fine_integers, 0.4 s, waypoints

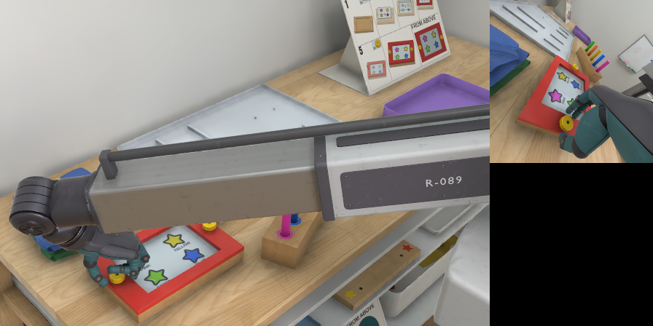R 599 391 51, -1 0 -100, -26 -96 0, 36, tips 15 22 122, 24 73 123, 6 73 122, -9 31 77, -18 32 69. Base. Camera -114 811 842, 58 -59 -56, -70 -72 3
59904,39066,5131,-31136,4159,188,3585,1459,2190,12176,2384,7300,12295,625,7252,12236,-876,3114,7678,-1824,3207,6895,0,0,0

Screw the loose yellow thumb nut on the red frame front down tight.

59861,39106,6646,-31143,4086,172,4476,1460,1640,12176,2383,7850,12295,625,7852,12236,-866,3097,7825,-1727,3234,6940,-2,4,-1
